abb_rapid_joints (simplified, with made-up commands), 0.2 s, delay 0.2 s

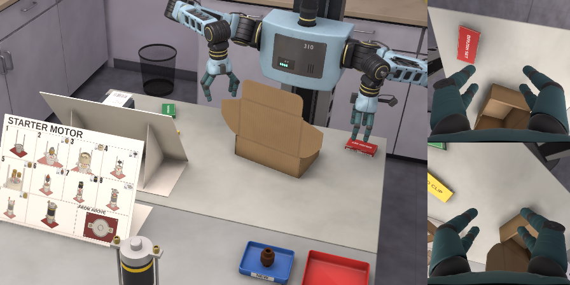R joints 127 51 -107 110 -62 89 104, 424 -175 159, 1 9 -100, -67 74 6, 69, tips 19 -42 131, 19 43 131, -19 42 131, -19 -44 132. L joints 105 74 -84 116 105 -105 -120, 398 302 140, 0 -4 -100, 97 26 -1, 77, tips 19 47 132, 19 -46 132, -19 -46 132, -19 47 132. Torso joints 600. Base. Camera 2009 495 1124, -76 -33 -56, -42 91 3
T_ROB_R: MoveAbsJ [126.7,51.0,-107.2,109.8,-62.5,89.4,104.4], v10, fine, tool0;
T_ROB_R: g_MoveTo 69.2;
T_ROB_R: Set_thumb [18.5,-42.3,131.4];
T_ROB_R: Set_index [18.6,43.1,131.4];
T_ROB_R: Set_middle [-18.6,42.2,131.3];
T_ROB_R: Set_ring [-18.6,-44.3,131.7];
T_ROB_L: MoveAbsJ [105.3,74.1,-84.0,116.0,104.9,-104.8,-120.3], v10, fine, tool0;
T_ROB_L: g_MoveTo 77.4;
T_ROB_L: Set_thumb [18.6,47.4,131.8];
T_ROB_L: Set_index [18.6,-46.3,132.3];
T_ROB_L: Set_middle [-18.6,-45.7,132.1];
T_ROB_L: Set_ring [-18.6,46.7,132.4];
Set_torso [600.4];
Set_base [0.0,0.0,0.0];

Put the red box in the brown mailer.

T_ROB_R: MoveAbsJ [126.7,50.9,-107.2,109.8,-62.5,89.4,104.5], v10, fine, tool0;
T_ROB_R: g_MoveTo 34.8;
T_ROB_R: Set_thumb [18.5,-23.4,131.4];
T_ROB_R: Set_index [18.6,24.8,131.4];
T_ROB_R: Set_middle [-18.6,23.2,131.3];
T_ROB_R: Set_ring [-18.6,-27.5,131.7];
T_ROB_L: MoveAbsJ [104.6,88.6,-80.9,135.6,107.8,-105.8,-131.5], v400, fine, tool0;
T_ROB_L: g_MoveTo 86.7;
T_ROB_L: Set_thumb [18.6,51.5,131.1];
T_ROB_L: Set_index [18.6,-51.2,131.5];
T_ROB_L: Set_middle [-18.6,-51.9,131.2];
T_ROB_L: Set_ring [-18.6,51.4,131.6];
Set_base [0.1,0.1,0.0];
